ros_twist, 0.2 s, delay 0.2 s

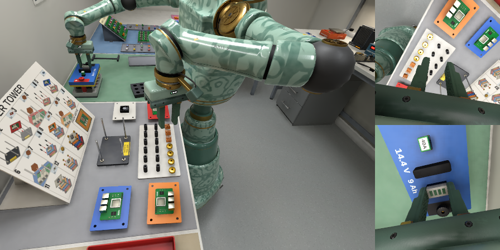R 551 -311 973, -1 -1 -100, 99 -15 -1, 33. L 292 391 1125, 0 -1 -100, 98 19 0, 28. Base. Camera 407 806 1488, -29 -70 -65, -95 31 9

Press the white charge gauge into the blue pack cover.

right_twist: {linear: {x: 0.002, y: 0.000, z: 0.000}, angular: {x: 0.00, y: 0.00, z: 0.00}}
right_gripper: {position: 0.048}
left_twist: {linear: {x: 0.000, y: 0.000, z: 0.000}, angular: {x: 0.00, y: 0.00, z: 0.00}}
left_gripper: {position: 0.028}
cmd_vel: {linear: {x: 0.000, y: 0.000}, angular: {z: 0.00}}
